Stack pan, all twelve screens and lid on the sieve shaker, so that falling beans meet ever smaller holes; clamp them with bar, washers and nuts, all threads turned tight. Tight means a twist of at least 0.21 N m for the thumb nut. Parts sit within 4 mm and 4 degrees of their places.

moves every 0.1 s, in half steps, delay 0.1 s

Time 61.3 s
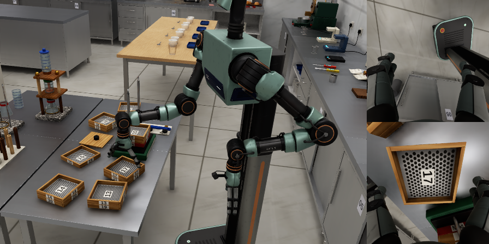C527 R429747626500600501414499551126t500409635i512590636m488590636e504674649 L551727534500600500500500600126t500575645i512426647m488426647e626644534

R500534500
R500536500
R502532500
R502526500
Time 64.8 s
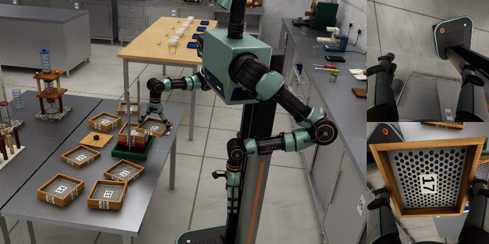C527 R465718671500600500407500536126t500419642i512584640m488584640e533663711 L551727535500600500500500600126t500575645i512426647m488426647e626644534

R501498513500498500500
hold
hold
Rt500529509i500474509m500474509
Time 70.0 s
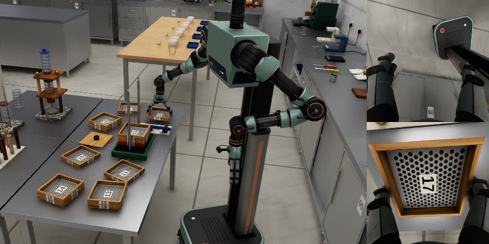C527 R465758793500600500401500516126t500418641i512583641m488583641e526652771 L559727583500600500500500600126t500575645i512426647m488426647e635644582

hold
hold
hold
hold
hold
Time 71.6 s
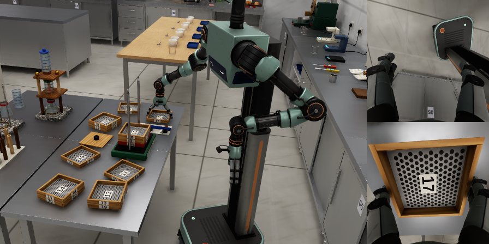C527 R465762793500600500401500516126t500418641i512583641m488583641e523655767 L559727583500600500500500600126t500575645i512426647m488426647e635644582

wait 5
R500498500500500500500
hold
hold
hold
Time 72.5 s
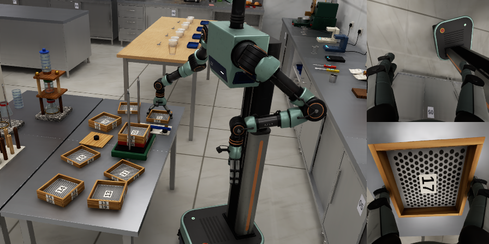C527 R465763793500600500401500516126t500418641i512583641m488583641e522656766 L559727583500600500500500600126t500575645i512426647m488426647e635644582

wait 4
Rt500520507i500482507m500482507
R502500498t500506502i500495502m500495502
Rt500499499i500501499m500501499
Rt500498499i500502498m500502498
Rt500497498i500503498m500503498
Rt500495497i500504497m500504497
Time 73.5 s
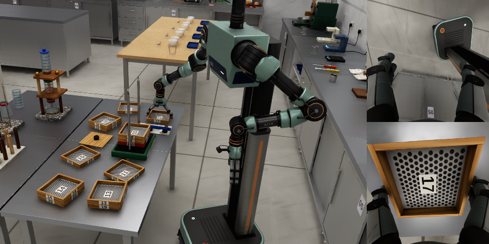C527 R465763793500600500401500516126t500415639i512585639m488585639e522656766 L559727583500600500500500600126t500575645i512426647m488426647e635644582

R500498498t500493495i500506496m500506496
Ri500504498m500504498
Rt500497498m500502499
hold
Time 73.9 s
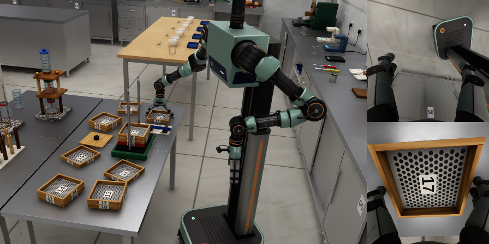C527 R465763793500600500401500516126t500409635i512591636m488591636e522656766 L559727583500600500500500600126t500575645i512426647m488426647e635644582

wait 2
R500492500
R500472500
R502450498
R506438489
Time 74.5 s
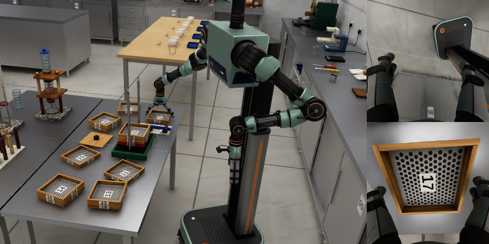C527 R465760793500600500401500516126t500409635i512590636m488590636e524655768 L559727583500600500500500600126t500575645i512426647m488426647e635644582

R512440472500502500500
R525458442498506500500
R534476417498506500500
R541484405498506500500
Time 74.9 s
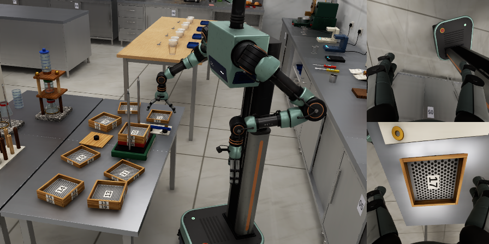C527 R469750785500600500402500519126t500409635i512591636m488590636e531644778 L560727583500600500500500600126t500575645i512426647m488426647e635644582

R545486399500508500500
R547488396500508500500
R545488395498508500500
R545486395498508500500
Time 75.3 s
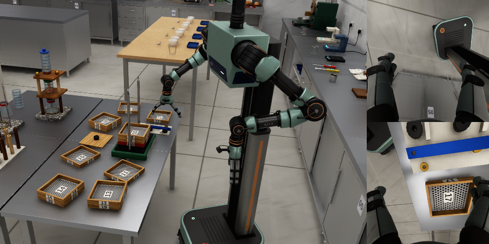C527 R479747763500600500403500523126t500409635i512591636m488590636e539641780 L559727583500600500500500600126t500575645i512426647m488426647e635644582

R545486397500508498500
R545488397500508498500
R543488397498508500500
R542488401498508500500
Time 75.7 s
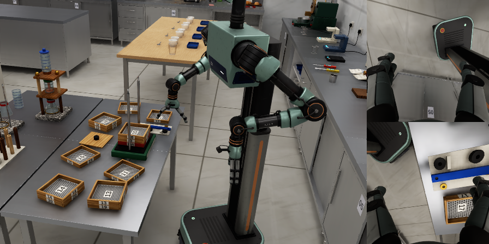C527 R488745742500600500404500529126t500409635i512590636m488590636e549647774 L559727583500600500500500600126t500575645i512426647m488426647e635644582

R541488409500508500500
R532490427500506500500
R524494448
R509498475
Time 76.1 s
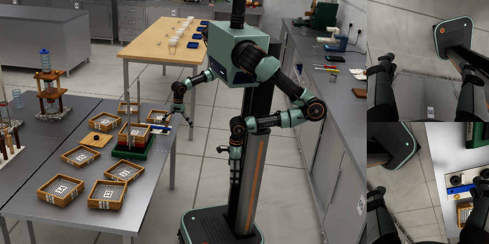C527 R496742724500600500406500534126t500409635i512590636m488590636e562658760 L560727583500600500500500600126t500575645i512426647m488426647e635644582

hold
hold
hold
R500498500500502500500
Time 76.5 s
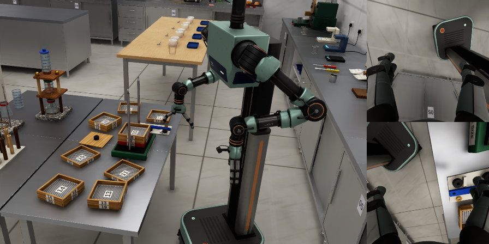C527 R497742723500600500406500534126t500409635i512590636m488590636e564660756 L560727583500600500500500600126t500575645i512426647m488426647e635644582

hold
hold
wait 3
R500502500
hold
